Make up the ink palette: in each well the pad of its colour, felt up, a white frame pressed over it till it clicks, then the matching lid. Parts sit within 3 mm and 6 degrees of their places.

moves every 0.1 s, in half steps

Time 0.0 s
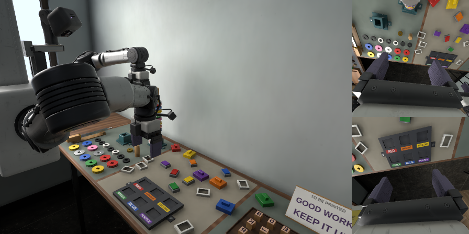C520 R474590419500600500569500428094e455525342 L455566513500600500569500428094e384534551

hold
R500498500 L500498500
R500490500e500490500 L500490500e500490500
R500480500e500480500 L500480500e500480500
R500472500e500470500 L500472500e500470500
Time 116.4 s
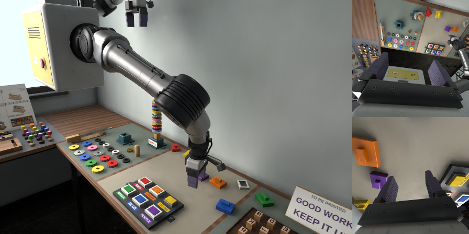C520 R520634439500600500453500412065e503536379 L451489534500600500569500428094e399459594

R608500518500474500500
R607502520501474498500
R607504520501472498500
R607504520498472499500
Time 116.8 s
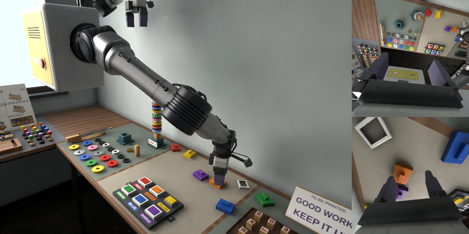C520 R547634444500600500475500403065e506545388 L451489534500600500569500428094e399459594

R607506520498472499500
R599510519501474498500
R584516514501478498500
R548518506
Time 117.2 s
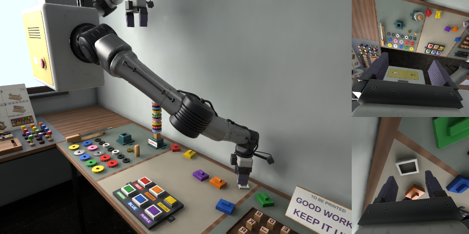C520 R569636448499600501493501400065e511553404 L451489534500600500569500428094e399459594

R514516502498496499500
R499512497
R499506497
R500502500499500497500
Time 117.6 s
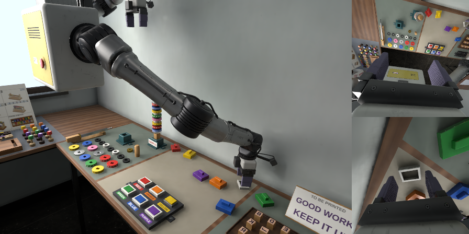C520 R571639448499600500495500400065e511555407 L451489534500600500569500428094e399459594

hold
hold
hold
R501518498
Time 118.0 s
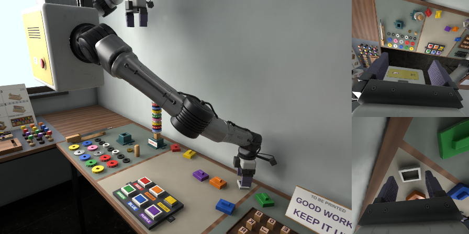C520 R571639448500600500495500400065e511555407 L451489534500600500569500428094e399459594

R500534500500500500476
R497530501
R499516502
R501506498
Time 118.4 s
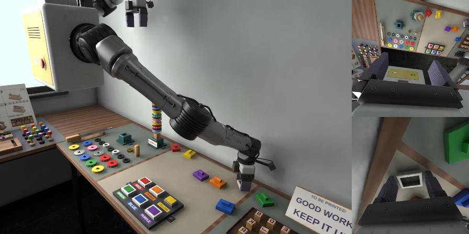C520 R571644448500600500495500400065e510558411 L451489534500600500569500428094e399459594

hold
hold
R500500500
hold
hold
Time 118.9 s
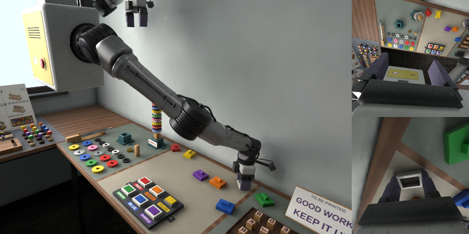C520 R571645448500600500495500400050e510558411 L451489534500600500569500428094e399459594

hold
hold
R487476494500492500500
R470452489500486500500e501458439
R446450473500480500500
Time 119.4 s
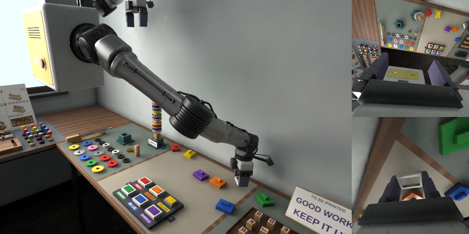C520 R566638447501600500502500400050e510554404 L451489534500600500569500428094e399459594

R421460466501474503500
R405470463501470503500
R401478462499470502500
R401484462499472502500
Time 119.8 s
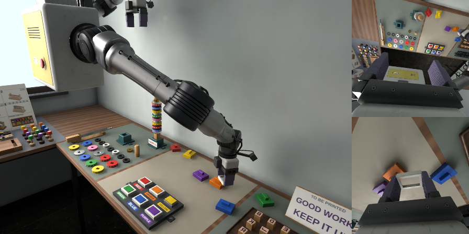C520 R546632438501600499524499403050e507540386 L451489534500600500569500428094e399459594

R401488462502472501500
R401492462502470501500
R401496462499470502500
R401498462499472502500
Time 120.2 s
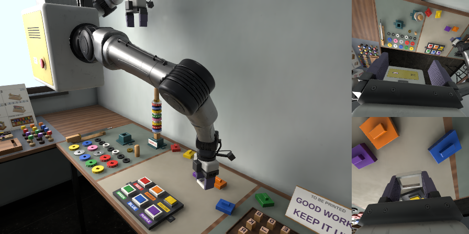C520 R527631430501600500542500409050e505527377 L451489534500600500569500428094e399459594

R402500460500472500500
R402502460500472500500
R403504463501472503500
R410512466501474503500
